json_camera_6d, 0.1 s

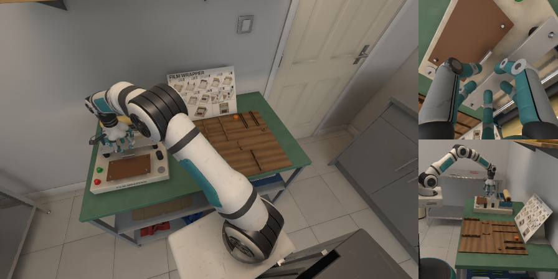R -405 27 836, 0 64 77, 0 -77 64, 45, tips 0 -31 146, 28 -9 146, 18 25 146, -18 24 146, -29 -9 146. Base. Camera 818, 0 -64 -77
{"arm": {"position": [-0.405, 0.027, 0.836], "rotation": [-1.000, -0.005, -0.001, 0.003, -0.771, 0.636], "gripper": 0.045, "thumb": [0.000, -0.031, 0.146], "index": [0.028, -0.009, 0.146], "middle": [0.018, 0.025, 0.146], "ring": [-0.018, 0.024, 0.146], "little": [-0.029, -0.009, 0.146]}, "base": [0.000, 0.000, 0.000]}

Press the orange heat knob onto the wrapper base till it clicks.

{"arm": {"position": [-0.359, 0.006, 0.853], "rotation": [-1.000, -0.011, 0.003, 0.011, -0.771, 0.637], "gripper": 0.045, "thumb": [0.000, -0.030, 0.146], "index": [0.028, -0.010, 0.146], "middle": [0.017, 0.024, 0.146], "ring": [-0.018, 0.024, 0.146], "little": [-0.028, -0.009, 0.146]}, "base": [0.000, 0.000, 0.000]}
